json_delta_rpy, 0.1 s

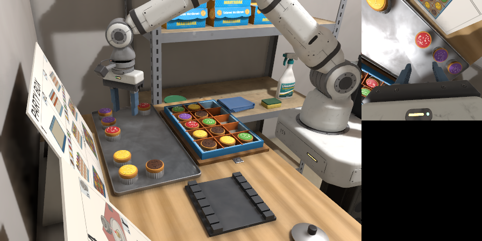R 689 -111 856, 0 0 -100, 78 -63 0, 53. Base. Camera 760 723 1250, -25 -85 -46, -96 27 2

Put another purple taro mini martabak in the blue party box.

{"arm": {"position": {"x": 13.0, "y": -6.4, "z": -2.0}}}
